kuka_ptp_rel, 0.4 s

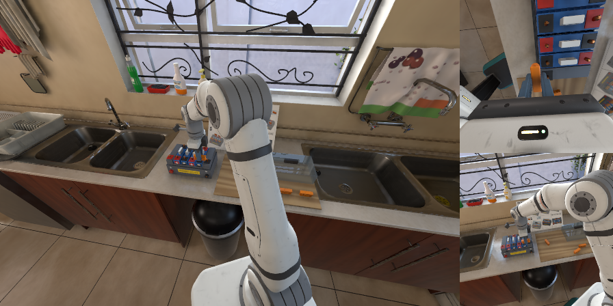R joints -13 25 97 -1 58 -52, 585 120 160, 0 -1 -100, 91 -41 0, 17. Torso joints 533. Base. Camera 5 129 673, 73 -19 -66, -26 -97 0

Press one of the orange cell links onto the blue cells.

PTP_REL {A1 -6.78, A2 12.26, A3 -21.05, A4 0.00, A5 8.80, A6 6.75}
GRIP(0.0)
